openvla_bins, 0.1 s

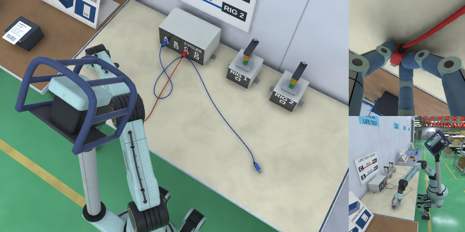R -364 -241 1631, -26 -3 96, -67 72 -16, 7, tips 0 -24 152, 3 1 141, -8 3 145. Base. Camera 1355, -2 -45 -89

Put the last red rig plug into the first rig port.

129 125 122 128 128 128 0 128 128 128 128 128 128 128 128 128 128 128 128
